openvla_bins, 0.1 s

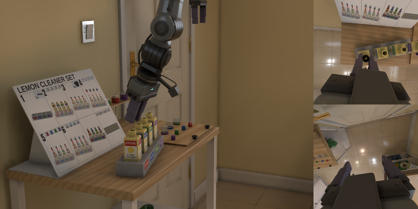R 205 -404 2333, 1 98 21, 43 -19 88, 94. L -70 36 1421, -33 85 41, 53 -19 83, 20. Base. Camera 505, -1 -98 -21

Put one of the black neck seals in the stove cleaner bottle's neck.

128 128 128 128 128 128 255 128 129 128 128 128 128 34 128 128 128
